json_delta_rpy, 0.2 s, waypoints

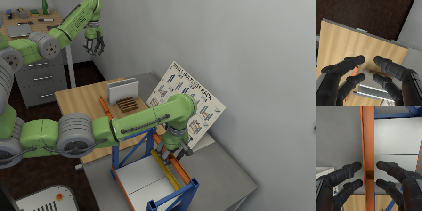R 548 -318 201, 5 -1 -100, -100 0 -5, 26, tips 18 -21 146, 18 21 147, -18 20 146, -18 -20 146. L 521 418 250, 0 -1 -100, 96 28 0, 14, tips 18 15 147, 18 -15 147, -18 -15 147, -18 15 146. Base. Camera 176 -666 872, 46 60 -65, 85 -51 13

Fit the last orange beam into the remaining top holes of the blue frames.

{"right": {"position": {"x": 0.0, "y": -0.4, "z": 5.4}, "thumb": {"thumb_x": 0.0, "thumb_y": 0.4, "thumb_z": 0.0}, "index": {"index_x": 0.0, "index_y": 0.2, "index_z": 0.0}, "middle": {"middle_x": 0.0, "middle_y": 0.9, "middle_z": 0.0}, "ring": {"ring_x": 0.0, "ring_y": -0.5, "ring_z": 0.0}}, "left": {"position": {"x": 0.0, "y": 0.0, "z": 0.1}, "index": {"index_x": 0.0, "index_y": 0.1, "index_z": 0.0}, "middle": {"middle_x": 0.0, "middle_y": 0.1, "middle_z": 0.0}, "ring": {"ring_x": 0.0, "ring_y": 0.2, "ring_z": 0.1}}}
